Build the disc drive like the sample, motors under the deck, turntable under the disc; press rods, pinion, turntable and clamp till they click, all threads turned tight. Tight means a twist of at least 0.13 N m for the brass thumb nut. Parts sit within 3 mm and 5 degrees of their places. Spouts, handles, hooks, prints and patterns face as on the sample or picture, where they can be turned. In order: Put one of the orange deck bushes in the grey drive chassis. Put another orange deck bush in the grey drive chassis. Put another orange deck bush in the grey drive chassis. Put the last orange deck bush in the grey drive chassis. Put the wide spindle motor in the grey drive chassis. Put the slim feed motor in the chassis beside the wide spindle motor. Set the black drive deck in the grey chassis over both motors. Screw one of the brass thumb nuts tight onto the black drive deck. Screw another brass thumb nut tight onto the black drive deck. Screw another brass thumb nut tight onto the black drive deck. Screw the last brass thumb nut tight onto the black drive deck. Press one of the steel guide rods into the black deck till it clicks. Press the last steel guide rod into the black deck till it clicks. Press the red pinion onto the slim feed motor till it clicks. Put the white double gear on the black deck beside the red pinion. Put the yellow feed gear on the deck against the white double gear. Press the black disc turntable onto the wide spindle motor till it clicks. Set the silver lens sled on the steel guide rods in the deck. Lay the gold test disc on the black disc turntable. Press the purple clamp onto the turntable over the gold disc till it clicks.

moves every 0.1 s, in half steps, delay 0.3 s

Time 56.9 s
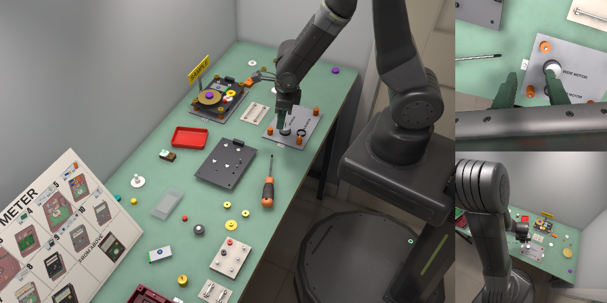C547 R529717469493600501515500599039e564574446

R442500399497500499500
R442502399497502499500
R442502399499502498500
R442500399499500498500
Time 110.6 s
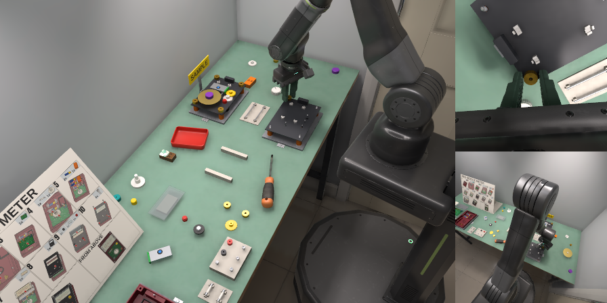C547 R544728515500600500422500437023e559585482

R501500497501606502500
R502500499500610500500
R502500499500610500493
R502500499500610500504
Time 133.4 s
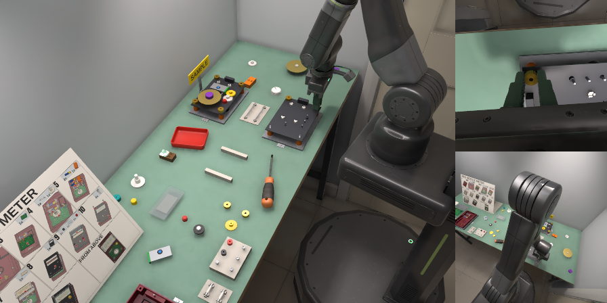C547 R565729503500600500452501412017e566580480

R501500497498482501506
R501500497500446500500
R501500497500408500500
R500500500500392500500
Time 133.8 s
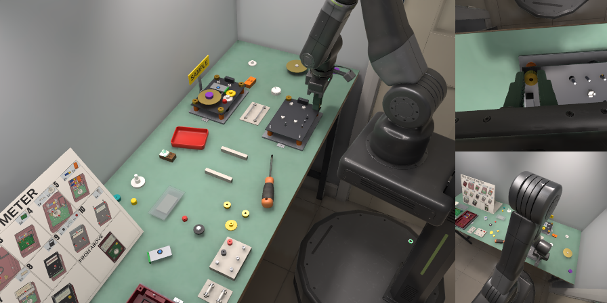C547 R565729503500600500457500410017e566580480

R500500500500392500500
R500500500500390500500
R500498500500390500500
R502498499500390500500
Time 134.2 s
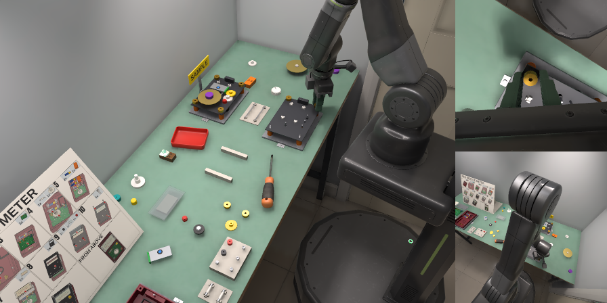C547 R565729503500600500530500405023e566580480

R502500499500390500500
R502500499500390500500
R500500500500390500500
R499498498500390500500
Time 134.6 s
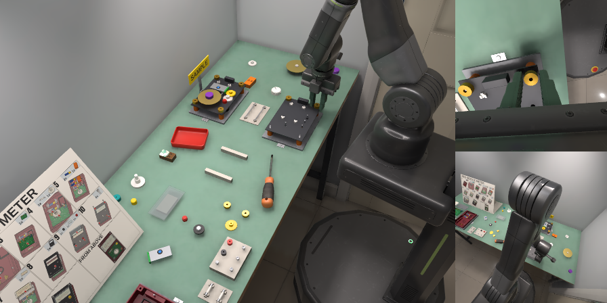C547 R565729503500600500591500459023e566580481

R501498497500390500500
R502500499500390500500
R502500499500392500500
R500500500500392500500
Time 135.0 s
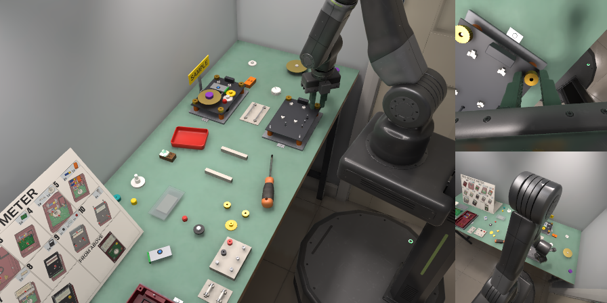C547 R565729503500600500592500540023e566580480

R500498500500390500500
R502498499500390500500
R502500499500390500500
R502500499502390499500
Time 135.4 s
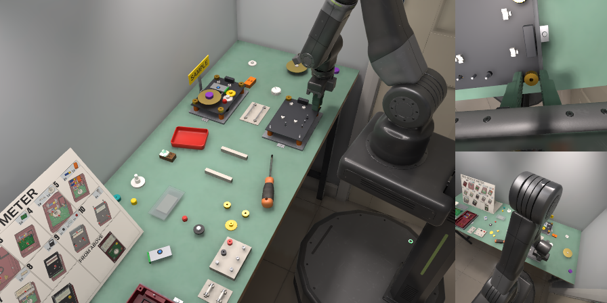C547 R565729503500600500533500595023e566580481

R500500500502390499500
R499498498500390500500
R501498497500390500500
R502500499500390500500
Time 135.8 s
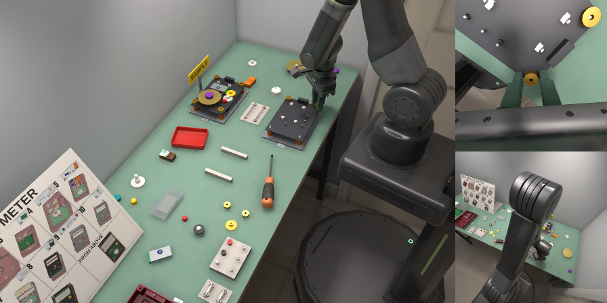C547 R565729503500600500452500588023e566580481

R502500499500390500500
R500500500500390500500
R502498499500390500500
R502498499500390500500
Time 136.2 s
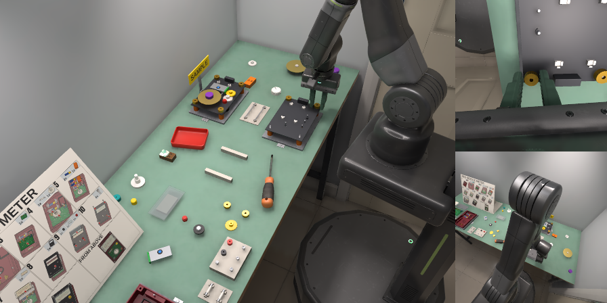C547 R565729503500600500403500523023e566580481

R501500497500400500489
R499500498500442500500
R500500500500494500500
R502498499501550502500
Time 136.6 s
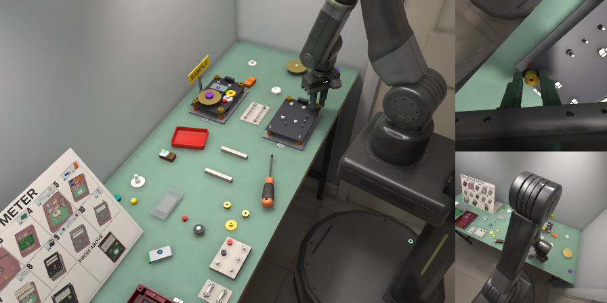C547 R565729503500600500416500445023e566580481

R502498499501590502500
R501498497500606500500
R501498497500610500500
R501498497500610500494
